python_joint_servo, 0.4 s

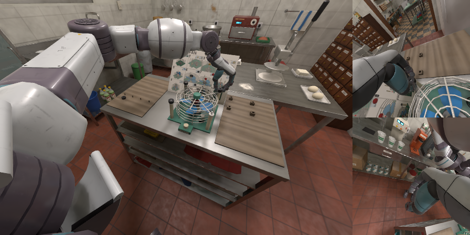R joints 167 53 -136 89 -46 115 32, 620 -439 284, 0 0 -100, -100 9 0, 36, tips 21 30 153, 30 86 155, 6 86 155. L joints 134 59 -104 94 105 -50 -16, 812 296 146, 1 1 -100, -70 71 0, 19, tips 21 -37 153, 30 -76 155, 6 -77 154. Torso joints 364. Base. Head 45 45. Camera 215 57 496, 50 50 -70, 71 -71 0
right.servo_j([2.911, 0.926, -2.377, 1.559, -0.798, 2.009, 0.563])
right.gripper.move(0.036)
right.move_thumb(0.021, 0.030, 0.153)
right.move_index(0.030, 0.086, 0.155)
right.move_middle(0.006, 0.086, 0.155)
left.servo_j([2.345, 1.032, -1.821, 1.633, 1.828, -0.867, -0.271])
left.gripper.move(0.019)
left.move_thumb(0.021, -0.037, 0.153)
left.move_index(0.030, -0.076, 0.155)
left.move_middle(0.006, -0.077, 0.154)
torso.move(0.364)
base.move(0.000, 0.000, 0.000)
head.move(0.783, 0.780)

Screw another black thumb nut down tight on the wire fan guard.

right.servo_j([2.913, 0.926, -2.377, 1.558, -0.797, 2.011, 0.563])
left.servo_j([2.212, 0.930, -1.645, 1.377, 2.172, -1.220, -1.070])
left.gripper.move(0.004)
left.move_thumb(0.022, -0.053, 0.149)
left.move_index(0.030, -0.064, 0.151)
left.move_middle(0.006, -0.071, 0.152)
torso.move(0.363)
head.move(0.781, 0.780)
